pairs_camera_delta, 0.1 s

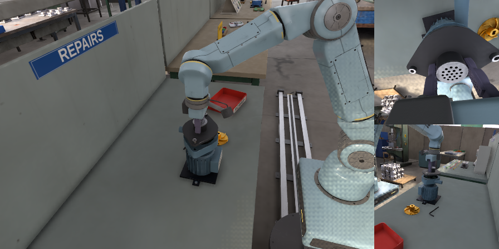R 35 12 710, 6 80 60, 28 -59 76, 46. Camera 648, -6 -79 -61

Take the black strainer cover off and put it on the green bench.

position x=+0 y=-7 z=-5 rotation rx=+0.1 ry=+0.0 rz=+0.0 grip=-16
